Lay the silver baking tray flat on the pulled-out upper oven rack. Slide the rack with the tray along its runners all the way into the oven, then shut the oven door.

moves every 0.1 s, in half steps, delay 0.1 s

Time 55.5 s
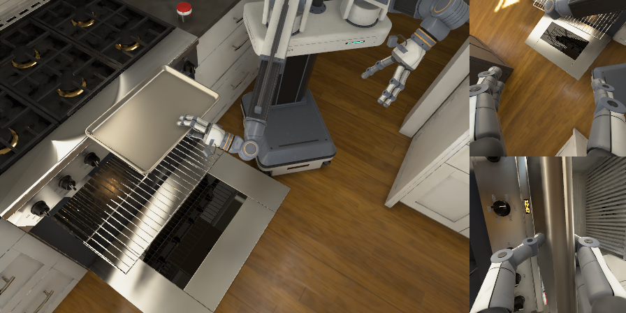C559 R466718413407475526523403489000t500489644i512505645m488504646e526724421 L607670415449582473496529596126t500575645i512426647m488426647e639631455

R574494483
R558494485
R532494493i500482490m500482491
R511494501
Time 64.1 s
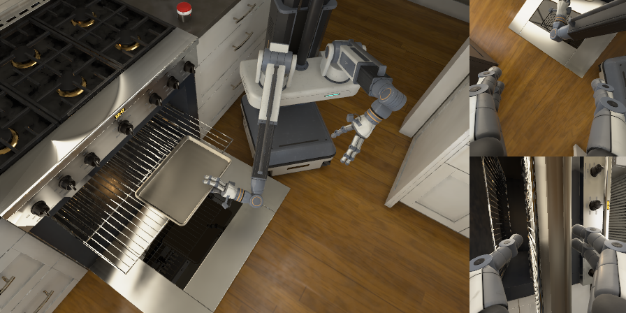C559 R478826412406474521523404484072t500454646i512543646m488543647e539828420 L607751416449582473496529596126t500575645i512426647m488426647e639712455

R505498494499498497500
R517496482495496491500
R527496470491496487500
R534496465489496486500
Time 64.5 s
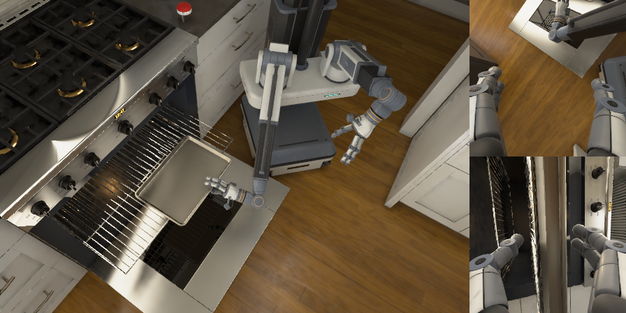C559 R481826409404479520519403486072t500455646i512544646m488543647e540827419 L607751416449582473496529596126t500575645i512426647m488426647e639712455

R535496461488494483500
R536496459488494483500
R535498461489494482500
R533500462489492480500
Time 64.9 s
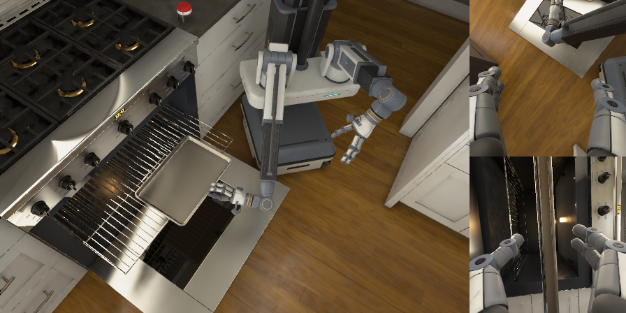C559 R488827400402492518508400495072t500455646i512544646m488543647e548820413 L607751416449582473496529596126t500575645i512426647m488426647e639712455

R525506470490492478500
R517516477493490477500
R508524484496488476500
R503526488496490474500
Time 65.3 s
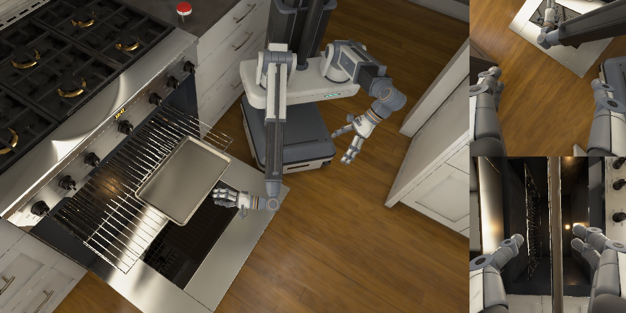C559 R493830394401509511491400501072t500455646i512544646m488543647e553814410 L607751416449582473496529596126t500575645i512426647m488426647e639712455

R494520495498492479500
R483510508499494488500
R475502515
R474498519
